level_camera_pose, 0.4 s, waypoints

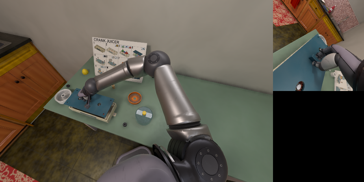R -297 522 294, -3 100 2, -95 -3 30, 6, tips 11 29 104, 18 48 105, 4 48 105, -8 36 47. Base. Head -22 55. Camera 635, 0 82 57, 100 0 0
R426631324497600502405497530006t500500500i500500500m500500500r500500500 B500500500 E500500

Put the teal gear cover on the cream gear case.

R426631323497600502405497530000t502526488i499486494m500488494
